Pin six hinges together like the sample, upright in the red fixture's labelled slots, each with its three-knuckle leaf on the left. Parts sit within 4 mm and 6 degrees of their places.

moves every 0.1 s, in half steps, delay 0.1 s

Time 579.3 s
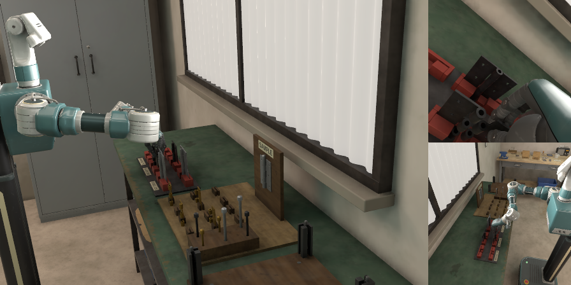C519 R433653676506600503594494534000t516540625i524554626m506554625r490543556l478542551e439597590

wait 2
R497496500
R496496504
R495496509
R493498513
R493500513t503515494i497492496
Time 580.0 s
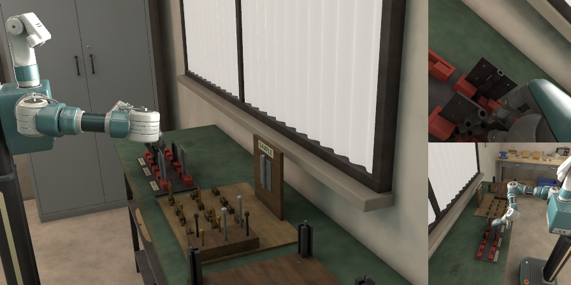C519 R432652677506600503594494534000t516540625i524554626m506553625r490543556l478542551e439597591

R493500513503500500500
R493498513
R495498512
hold
R497498503
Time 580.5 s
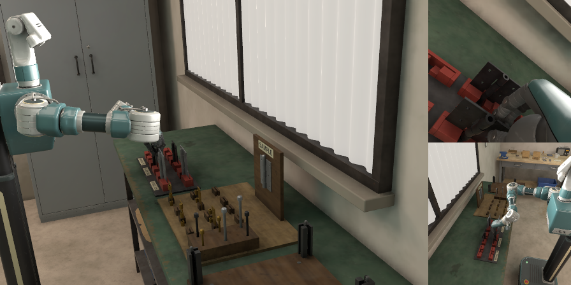C519 R431652680506600504594493534000t516540625i523554625m506553625r490543556l478542551e439598594

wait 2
Rt502511497i499494498m499496498
R499500501t500503499i500498499m500499499
Rt500499500i500501500m500501500
Rt500499500i500502500m500501500
Rt500498500i500502500m500502500
Rt500498500i500503500m500503500
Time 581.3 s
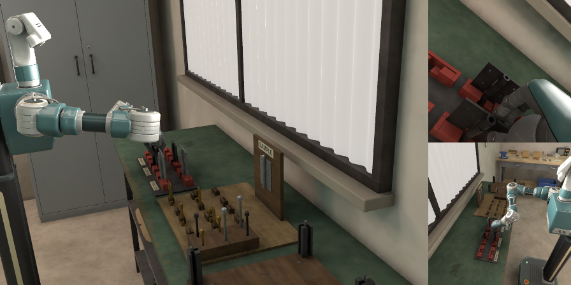C519 R431652680506600504594493534002t516538625i523555625m506555626r490543556l478542551e439598594

Rt500494500i500506500m500506500r500499502l500499501
Rt500493500i500506500m500507500r500499504l500499502
Ri500505500l501498505
Rr500499506l501499503
Rl501498505
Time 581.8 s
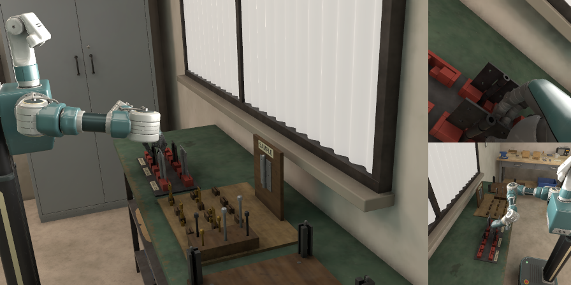C519 R431652680506600504594493533016t515531625i523562625m506563625r490542559l478540554e439598594

Rr500500504l501499504
Rr500500502l501499504
Rr500500502
R496494502l500500501
R496476502
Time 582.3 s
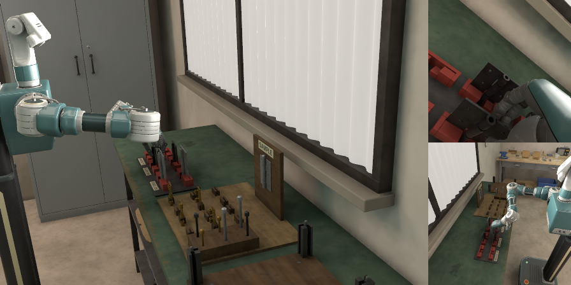C519 R431652680506600504594493533017t515531625i523563625m506563626r490541565l479539559e439598594

R497454500r500499501
R500438494e505460488
R502436483
R509442461
R515452443499500501500
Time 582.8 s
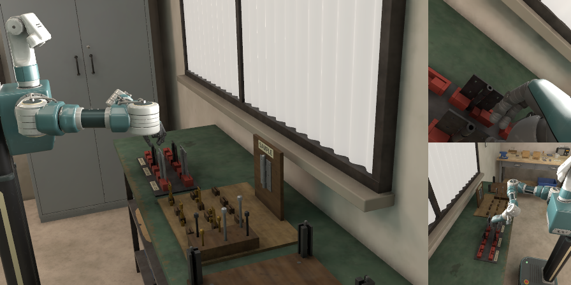C519 R432638676506600504594493534017t515531625i523563625m506563626r490540566l479539559e440590589

R516466441
R515480446
R516492441499500501500
R520496426497500503500e480490410
R525500409497500503500
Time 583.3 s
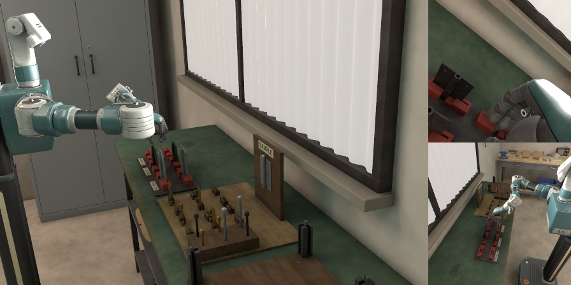C519 R437634659504600503594495534017t515531625i523563625m506563626r490540566l479539559e437587570

R530500397497500503500
R530502391497500503500
R529502393497500503500
R529510396497502503500e424500385
R530518397497502503500e419498400
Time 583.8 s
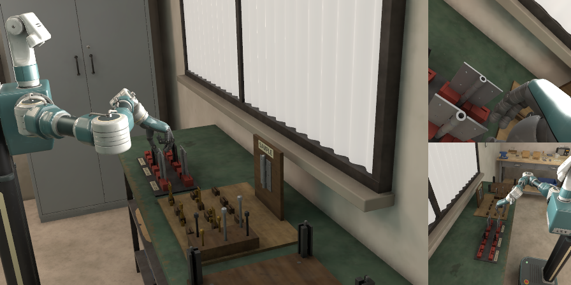C519 R446635632502600501594498533017t515531625i523563625m506563626r490540566l479539559e422587539

R530528397497500503500
R529534401
R524540413
R519540430
R511538456
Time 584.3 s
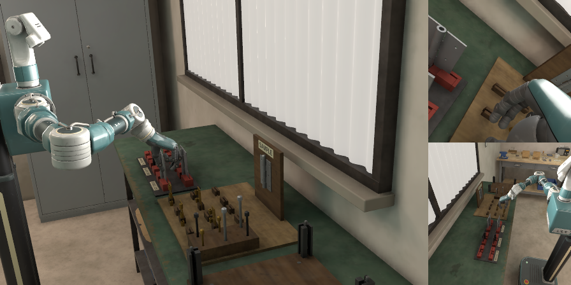C519 R452642609500600500594500533017t515531625i523563625m506563626r490540566l479539559e405588523

R505532480
R500518497
hold
hold
hold
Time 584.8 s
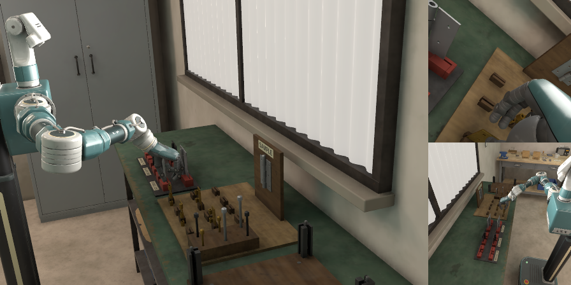C519 R454648605500600500594500533017t515531625i523563625m506563626r490540566l479539559e400590520

hold
R499502501
R497518500
R496536502
R496542502499502501500
R497536503
R497520503500500500500
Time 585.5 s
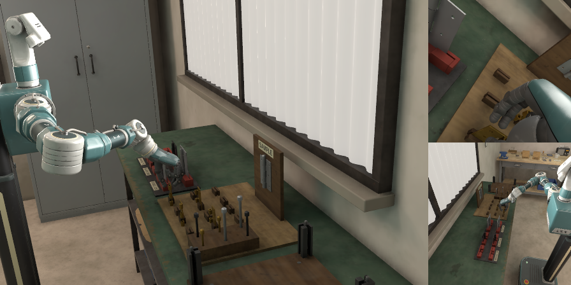C519 R453654605500600500594500533017t515531625i523563625m506563626r490540566l479539559e401591520

hold
hold
Rt500505500i500497500m500497500
Rt500507500i500495500m500495500
Ri500495500m500495500
